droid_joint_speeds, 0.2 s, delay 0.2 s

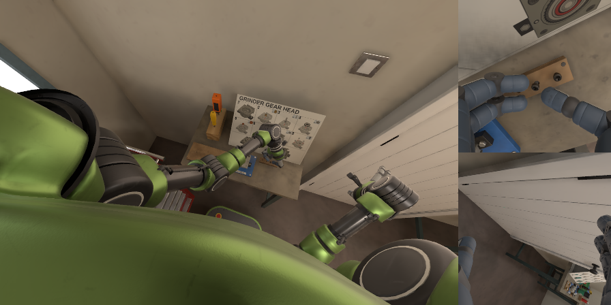R joints 31 -10 130 0 -110 0, 436 -433 242, 66 -39 -64, 55 -33 77, 126, tips 0 -75 146, 12 74 147, -12 74 147. L joints -28 21 60 41 -84 83, 491 -78 27, -1 -1 -100, -48 -88 2, 12, tips 0 15 129, 12 -14 130, -12 -14 130. Torso joints 755. Base. Head 20 66. Camera 89 19 918, 38 14 -91, 34 -94 0

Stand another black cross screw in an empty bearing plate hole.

[0.00, 0.00, 0.00, 0.00, 0.00, 0.00, 0.00, 0.000, 0.000, 0.000, 0.000, 0.000, 0.000, 0.000, 0.000, 0.000, 0.00, 0.00, 0.00, 0.00, 0.00, 0.00, 0.91, 0.000, 0.000, 0.000, 0.000, 0.000, 0.000, 0.000, 0.000, 0.000, 0.000, 0.000, 0.000, 0.00, 0.00, 0.00]
